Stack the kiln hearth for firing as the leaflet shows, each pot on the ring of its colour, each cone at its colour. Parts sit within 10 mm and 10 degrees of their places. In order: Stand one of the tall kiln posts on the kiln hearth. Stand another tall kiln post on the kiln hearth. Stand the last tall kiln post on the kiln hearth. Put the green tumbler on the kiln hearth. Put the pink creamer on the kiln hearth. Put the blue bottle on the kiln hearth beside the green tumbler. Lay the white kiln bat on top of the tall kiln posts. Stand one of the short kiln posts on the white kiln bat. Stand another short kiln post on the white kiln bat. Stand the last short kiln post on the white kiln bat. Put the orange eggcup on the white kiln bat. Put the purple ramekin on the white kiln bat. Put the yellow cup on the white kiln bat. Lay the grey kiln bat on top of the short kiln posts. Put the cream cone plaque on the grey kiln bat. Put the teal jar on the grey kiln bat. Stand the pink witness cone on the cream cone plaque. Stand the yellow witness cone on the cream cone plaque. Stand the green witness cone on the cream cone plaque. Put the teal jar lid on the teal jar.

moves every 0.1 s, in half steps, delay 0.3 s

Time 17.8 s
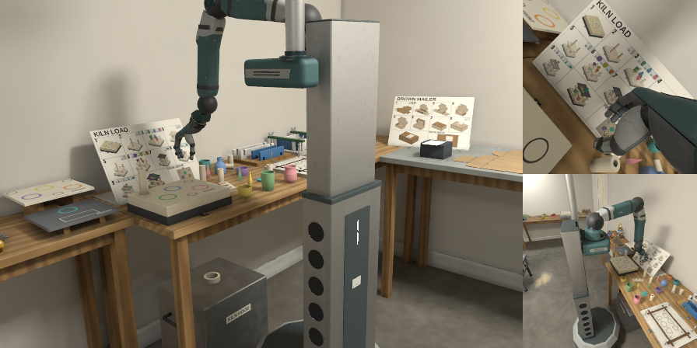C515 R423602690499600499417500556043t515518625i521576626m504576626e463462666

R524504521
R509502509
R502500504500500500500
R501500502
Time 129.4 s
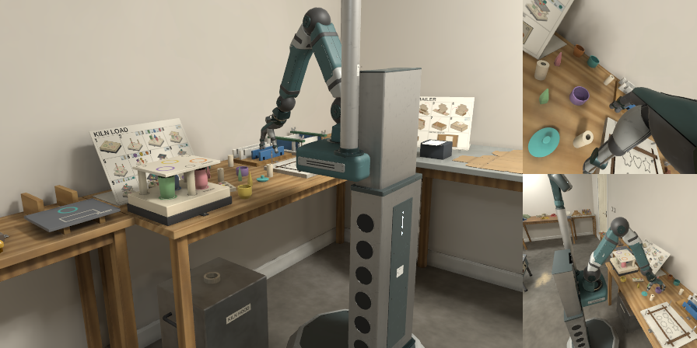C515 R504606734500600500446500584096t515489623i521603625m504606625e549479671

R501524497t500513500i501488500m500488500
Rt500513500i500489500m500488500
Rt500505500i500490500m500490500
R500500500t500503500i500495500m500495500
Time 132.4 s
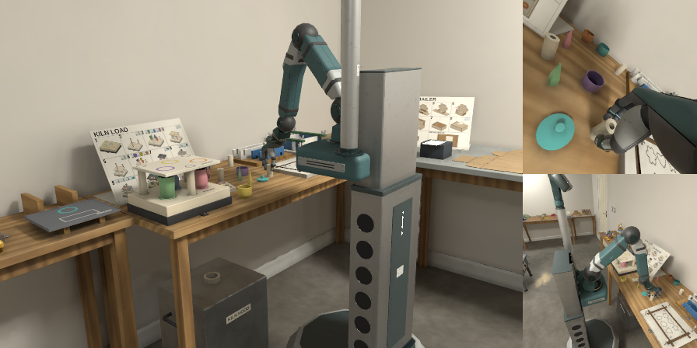C515 R504626734500600500446500584028t516524624i521566626m504567625e540491685

Rt500499500i500499499m500495500
Rt500502500i500497499m500500499
Rt500507498i500495498m500500499
hold
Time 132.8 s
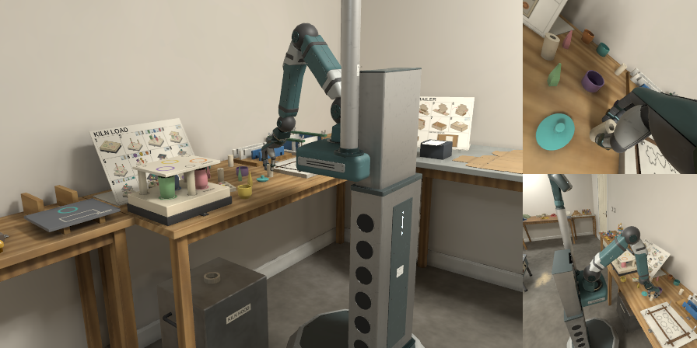C515 R504626734500600500446500584021t516525624i521561626m504562626e540491685

Rt500507499m500499500
Ri499496499m500498499
hold
hold
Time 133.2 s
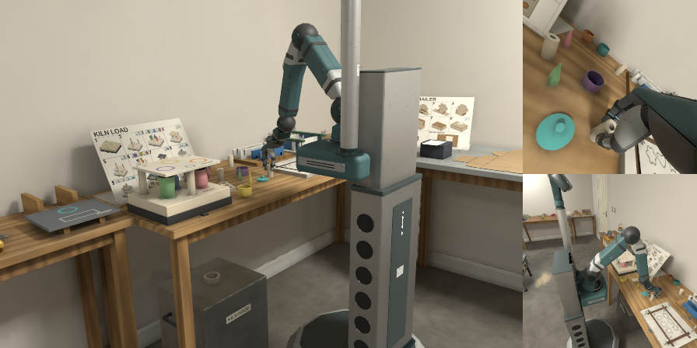C515 R504626734500600500446500584020t515526624i522560625m504562625e540491685

R491468491500496500500
R478438480500492500500
R457434459500486500500
R441444440500480500500t501507499i500495499
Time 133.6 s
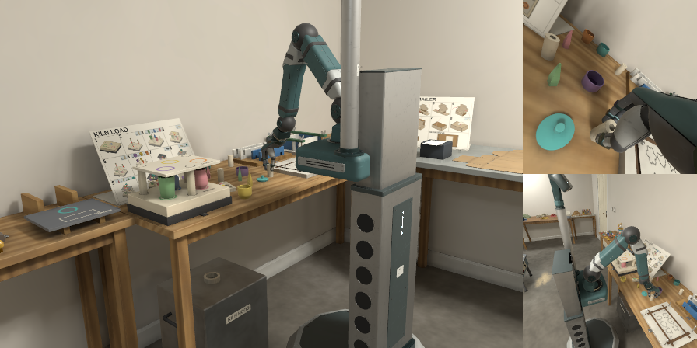C515 R504626733500600500445500584020t515526624i521560626m504562625e540491685

R434448430500478500500t501508498i500494498
R435446425500478500500m500497499
R440446421500476500500
R442448420500476500500
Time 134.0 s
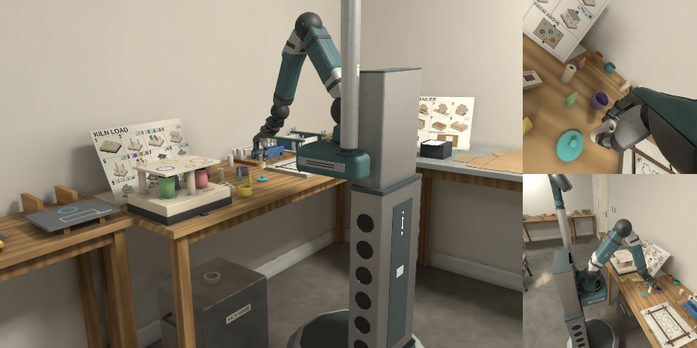C515 R494612724500600500436500577020t515526625i521560626m504562625e542483673

R446448415498476501500
R450448411498476501500
R450450411498476501500
R446452411498476501500
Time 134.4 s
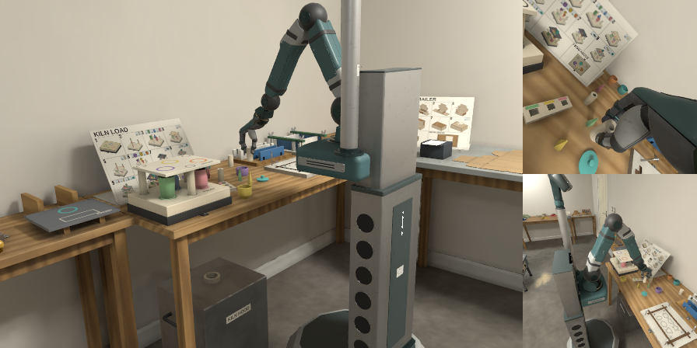C515 R481600707500600501423500564019t516526624i522560625m504562625e544477660

R438456413498476501500
R433462415498476501500
R424466420498476501500
R417472423499476498500
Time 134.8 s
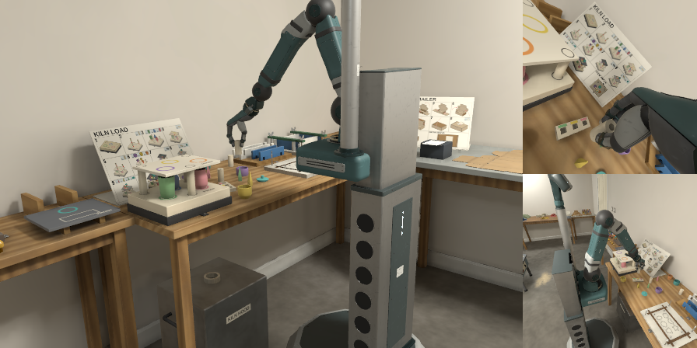C515 R471590689500600501413500549019t516526624i522560625m504562625e550473649

R413478430500478500500
R407482435498482501500
R403488441498484501500
R399494446498484501500
